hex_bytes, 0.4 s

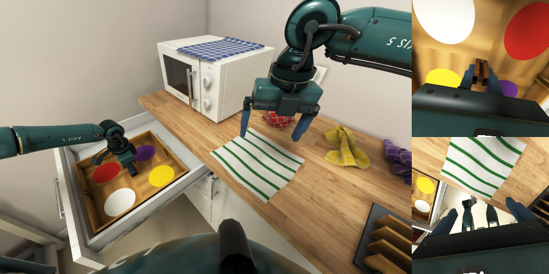R 150 235 274, 0 100 0, 99 0 -14, 110. L -316 532 390, -1 100 0, -65 -1 76, 28. Base. Head 8 42. Camera 584, 0 67 74, 100 0 0

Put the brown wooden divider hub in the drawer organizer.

80080080080080080000080080D83F7EF7FF7FCFFF800800800800800
